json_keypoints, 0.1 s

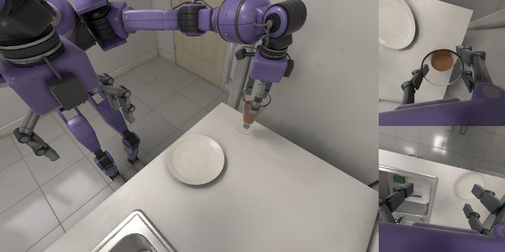R 609 -126 310, 0 0 -100, 0 100 0, 128. L 740 318 172, 0 0 -100, -42 91 0, 81. Camera 898 -156 595, -44 46 -77, 73 68 -1
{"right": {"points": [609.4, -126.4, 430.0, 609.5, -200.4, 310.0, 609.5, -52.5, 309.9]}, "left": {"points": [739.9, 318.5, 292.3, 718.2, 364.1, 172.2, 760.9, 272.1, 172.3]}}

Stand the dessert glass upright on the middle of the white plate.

{"right": {"points": [608.9, -126.7, 430.1, 609.0, -200.7, 310.1, 609.0, -52.7, 310.1]}, "left": {"points": [738.8, 316.0, 293.9, 718.9, 358.0, 173.8, 758.3, 273.2, 174.0]}}
